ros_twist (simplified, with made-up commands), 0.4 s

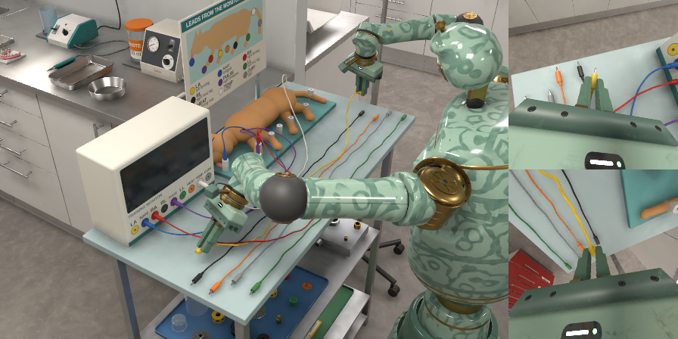R 503 -394 119, 8 -20 -98, 98 -18 12, 10. L 526 421 64, 23 63 -74, 89 -44 -10, 9. Base. Camera -141 1184 1003, 46 -67 -58, -83 -55 -2

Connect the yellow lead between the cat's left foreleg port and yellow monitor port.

right_twist: {linear: {x: 0.033, y: 0.125, z: 0.034}, angular: {x: 0.66, y: -0.24, z: -0.22}}
right_gripper: {position: 0.000}
left_twist: {linear: {x: 0.058, y: 0.018, z: 0.015}, angular: {x: 0.09, y: 0.08, z: -0.64}}
left_gripper: {position: 0.000}
cmd_vel: {linear: {x: 0.000, y: 0.000}, angular: {z: 0.000}}
